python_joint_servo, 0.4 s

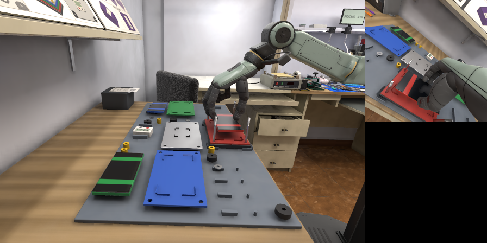R joints -10 -5 116 -1 -75 1, 530 93 75, 0 0 -100, 99 14 0, 50, tips 18 22 148, 30 89 150, 8 93 150, -13 52 68. Torso joints 709. Base. Camera 569 716 281, 14 -92 -36, -99 -16 3
arm.servo_j([-0.168, -0.081, 2.028, -0.017, -1.301, 0.021])
arm.gripper.move(0.050)
arm.move_thumb(0.018, 0.022, 0.148)
arm.move_index(0.030, 0.089, 0.150)
arm.move_middle(0.008, 0.093, 0.150)
arm.move_ring(-0.013, 0.052, 0.068)
torso.move(0.709)
base.move(0.000, 0.000, 0.000)

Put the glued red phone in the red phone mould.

arm.servo_j([-0.168, -0.088, 2.008, -0.018, -1.272, 0.022])
arm.gripper.move(0.035)
arm.move_thumb(0.021, 0.046, 0.143)
arm.move_index(0.029, 0.080, 0.148)
arm.move_middle(0.007, 0.080, 0.146)
